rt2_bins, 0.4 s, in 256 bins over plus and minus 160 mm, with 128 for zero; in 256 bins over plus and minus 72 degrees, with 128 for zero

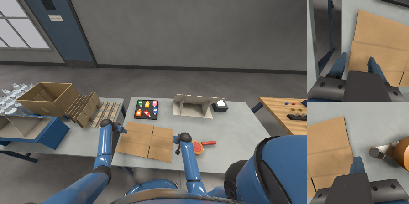R 409 -255 61, 28 0 -96, -34 -94 -10, 0. L 569 190 70, 17 -28 -95, -33 -92 21, 60. Base. Head -9 47. Camera 109 -13 910, 67 -11 -73, -16 -99 0

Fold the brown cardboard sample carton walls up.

0 131 128 101 128 128 128 255 128 124 102 128 128 129 92 128 128 128 128 128
